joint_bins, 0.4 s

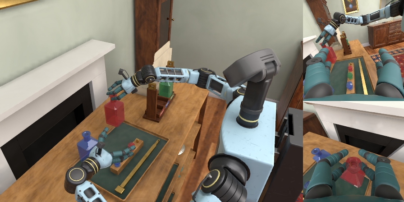R joints 79 45 -70 91 -120 48 -64, 717 -153 280, 77 34 -54, 40 -92 -1, 22, tips 19 -19 131, 19 19 131, -19 20 131, -19 -20 131. L joints 39 43 -27 88 135 -79 5, 512 122 276, -11 -99 -8, -97 12 -21, 112, tips 19 66 131, 19 -66 131, -19 -66 131, -19 66 131. Torso joints 688. Base. Camera 133 666 937, 33 -75 -58, -91 -42 2

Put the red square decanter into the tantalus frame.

127 162 138 114 186 123 62 51 128 128 128 128 128 128 128 127 127 128 128 128 128 128 128 128 128 128 127 255 128 128 128 128 128 128 128 128 128 128 128 128 129 128 128 128
